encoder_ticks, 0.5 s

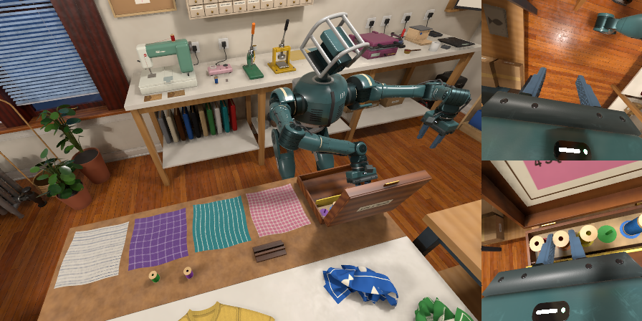R joints 101 15 -111 104 -128 72 101, 533 -14 64, 67 0 -74, -1 -100 0, 27. L joints 99 62 -75 105 101 -111 -46, 419 313 201, -1 0 -100, -100 0 1, 59. Torso joints 242. Base. Camera 977 -615 864, -71 13 -69, 24 97 -6
3197,2224,783,3229,589,2871,3195,27,3179,2758,1190,3237,3193,781,1530,59,242,0,0,2048

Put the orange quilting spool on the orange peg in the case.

3193,2223,781,3228,583,2869,3197,41,3179,2758,1190,3237,3193,781,1530,59,242,0,0,2048
